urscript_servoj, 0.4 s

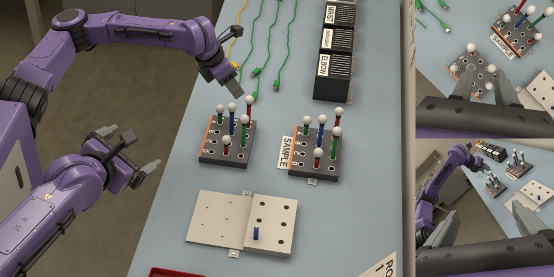R joints 144 44 69 127 133 24 9, 370 67 411, 20 88 -44, 85 -38 -37, 94. L joints 156 92 35 107 -80 -98 -100, 503 528 215, 40 26 -88, 56 -83 0, 38. Torso joints 724. Camera 656 -788 1264, -12 72 -68, 99 16 0
servoj([2.5066, 0.7757, 1.2113, 2.2205, 2.3218, 0.4217, 0.1526]) # right
rq_move(0) # right
servoj([2.7230, 1.6009, 0.6023, 1.8644, -1.3959, -1.7147, -1.7525]) # left
rq_move(151) # left
set_torso([0.724])

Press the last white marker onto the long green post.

servoj([2.5055, 0.7762, 1.2090, 2.2216, 2.3204, 0.4192, 0.1529]) # right
servoj([2.6145, 1.7786, 0.8197, 1.9597, -1.3906, -1.9238, -1.6858]) # left
